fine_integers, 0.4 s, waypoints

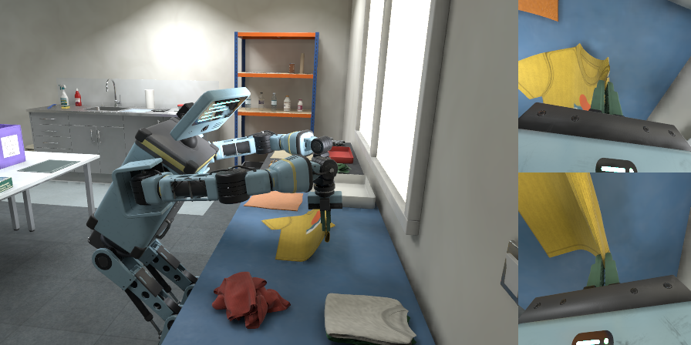R 685 -199 135, 10 0 -100, 99 -2 10, 4. L 682 194 132, 10 0 -99, 99 0 10, 4. Base. Camera 631 -1429 662, -14 95 -27, 99 15 2
68516,-19931,13482,21939,21496,1097,424,68173,19353,13248,21699,21665,1074,382,0,0,0

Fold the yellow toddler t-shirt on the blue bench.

69295,-19928,19415,21399,20963,2182,0,69033,19312,19156,21156,21130,2191,0,-19,2,-1
